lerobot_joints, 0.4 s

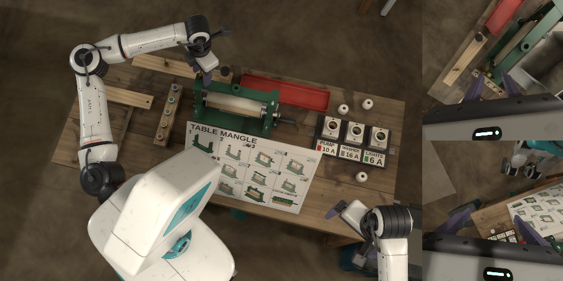R joints 128 60 -97 103 -65 110 -133, 394 -310 1150, 0 0 -100, 0 100 0, 128. L joints 111 55 -102 90 -78 95 25, 490 328 1031, 0 0 -100, -17 -98 0, 50. Torso joints 368. Base. Camera 94 -146 2214, 21 24 -95, 70 -71 -3
{"right_j1.pos": 127.6, "right_j2.pos": 59.8, "right_j3.pos": -96.9, "right_j4.pos": 102.9, "right_j5.pos": -65.1, "right_j6.pos": 110.4, "right_j7.pos": -133.5, "right_grip.pos": 100, "left_j1.pos": 111.1, "left_j2.pos": 54.5, "left_j3.pos": -102.3, "left_j4.pos": 90.1, "left_j5.pos": -77.9, "left_j6.pos": 95.2, "left_j7.pos": 24.7, "left_grip.pos": 39, "t1.pos": 368.1, "forward.pos": 0.0, "left.pos": 0.0, "turn_left.pos": 0.0}

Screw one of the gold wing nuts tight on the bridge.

{"right_j1.pos": 127.6, "right_j2.pos": 59.8, "right_j3.pos": -96.9, "right_j4.pos": 102.9, "right_j5.pos": -65.1, "right_j6.pos": 110.4, "right_j7.pos": -133.5, "right_grip.pos": 100, "left_j1.pos": 111.0, "left_j2.pos": 55.3, "left_j3.pos": -102.3, "left_j4.pos": 89.1, "left_j5.pos": -78.4, "left_j6.pos": 95.5, "left_j7.pos": 23.1, "left_grip.pos": 39, "t1.pos": 368.1, "forward.pos": 0.0, "left.pos": -0.1, "turn_left.pos": 0.0}
